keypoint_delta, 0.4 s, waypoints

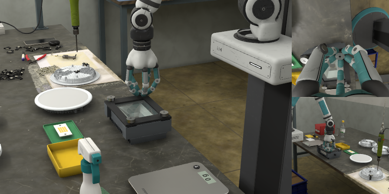R -14 625 1523, 0 100 0, 75 0 -66, 24, tips 0 -21 146, 18 -6 146, 11 16 146, -11 17 146, -20 -5 147. Camera 716, 0 39 92, 100 0 0

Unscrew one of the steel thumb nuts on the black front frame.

R500500500532501522467501481t500497500i503499500m501502500r498502499l498498499
